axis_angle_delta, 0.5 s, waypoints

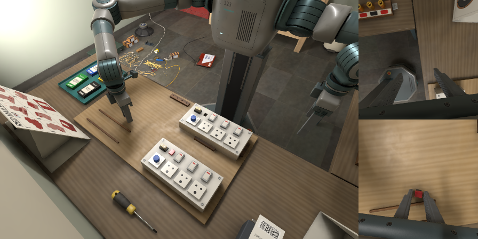R 662 -212 48, 0 0 -100, 32 95 0, 32. L 363 417 167, 0 0 -100, 100 0 0, 90. Base. Camera 950 320 727, -48 -39 -79, -60 80 -3

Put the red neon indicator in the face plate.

right position: 0.0 0.1 0.6; gripper: 0.0
base: 0.0 0.0 0.0
